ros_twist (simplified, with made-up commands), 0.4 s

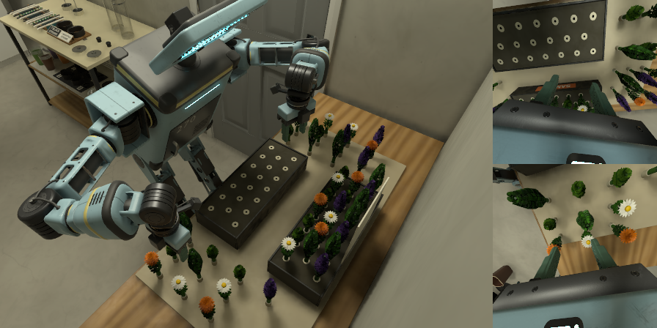R 422 -416 222, -1 0 -100, 100 1 -1, 60. L 464 90 281, 1 1 -100, 32 95 1, 60. Base. Camera 827 -622 1014, -41 52 -75, 79 61 -1

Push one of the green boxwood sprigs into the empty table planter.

right_twist: {linear: {x: 0.062, y: -0.080, z: -0.063}, angular: {x: 0.00, y: 0.00, z: 0.00}}
right_gripper: {position: 0.060}
left_twist: {linear: {x: -0.078, y: 0.130, z: -0.059}, angular: {x: -0.01, y: 0.02, z: -0.84}}
left_gripper: {position: 0.060}
cmd_vel: {linear: {x: 0.000, y: 0.000}, angular: {z: 0.000}}
